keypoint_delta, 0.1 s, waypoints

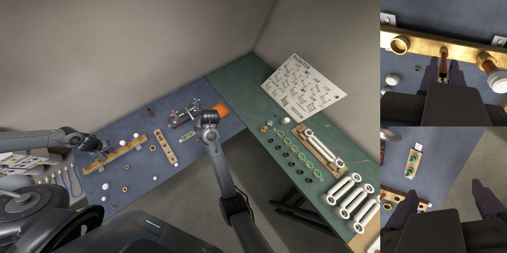R 82 713 237, 0 100 0, 93 0 -37, 94. L -504 823 155, 0 100 0, 84 0 54, 21. Base. Head 22 69. Camera 945, 0 93 36, 100 0 0

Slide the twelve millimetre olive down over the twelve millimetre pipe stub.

R500500500 L500490500 B500500500 E505499
